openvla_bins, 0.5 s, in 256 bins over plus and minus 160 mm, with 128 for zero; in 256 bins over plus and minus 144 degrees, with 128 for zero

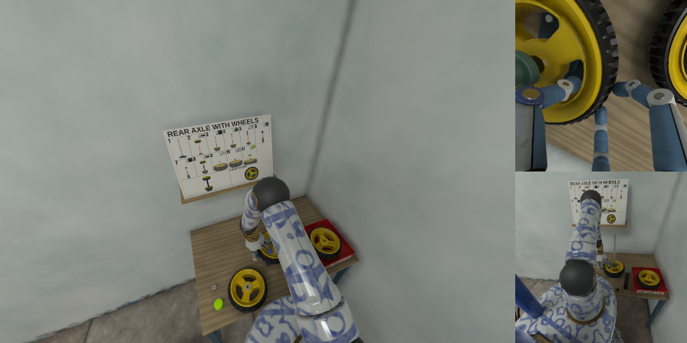R 5 393 909, 16 71 68, -93 35 -14, 42, tips 0 -37 147, 21 13 145, -22 12 145. Base. Camera 1572, 0 -78 -63

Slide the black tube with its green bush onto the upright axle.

129 92 96 128 130 130 121 128 129 127 132 130 128 125 130 128 128 128 128
